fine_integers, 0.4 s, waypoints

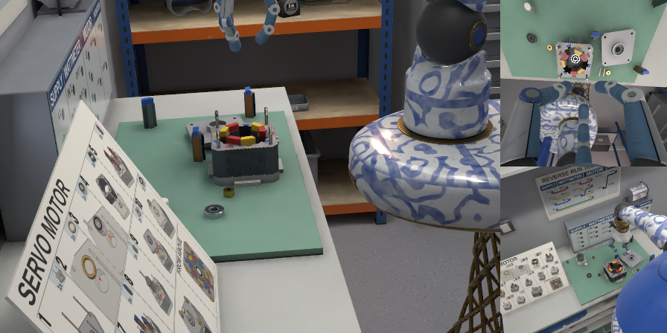R 398 -27 242, -2 -2 -100, -44 -90 2, 41, tips 0 -29 147, 24 14 147, -25 14 147. Base. Camera 451 1180 583, -4 -90 -43, -100 7 -5
39849,-2677,24190,30396,-7119,-203,4096,0,-2861,14683,2426,1424,14713,-2488,1431,14695,0,0,0

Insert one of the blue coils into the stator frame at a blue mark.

45166,-4461,24775,31309,-1035,-101,4102,0,-2877,14682,2439,1428,14709,-2499,1428,14690,-5,-2,0
